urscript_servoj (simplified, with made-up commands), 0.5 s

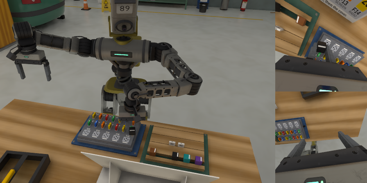R joints 128 62 -100 97 -69 111 -143, 400 -330 315, 0 0 -100, 0 -100 0, 110. L joints 82 30 -79 94 83 -97 72, 464 108 112, 1 0 -100, 16 -99 0, 27. Torso joints 428. Base. Camera 1177 208 790, -83 -9 -55, -12 99 1
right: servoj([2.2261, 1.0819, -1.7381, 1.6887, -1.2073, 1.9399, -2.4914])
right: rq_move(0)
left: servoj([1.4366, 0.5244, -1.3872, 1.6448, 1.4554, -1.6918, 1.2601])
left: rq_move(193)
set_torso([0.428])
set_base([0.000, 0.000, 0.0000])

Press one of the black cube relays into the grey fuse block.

right: servoj([2.2280, 1.0808, -1.7371, 1.6863, -1.2059, 1.9426, -2.4915])
left: servoj([1.3988, 0.4557, -1.4458, 1.6372, 1.4133, -1.6241, 1.0627])
left: rq_move(254)
set_torso([0.426])
set_base([0.000, 0.000, 0.0003])
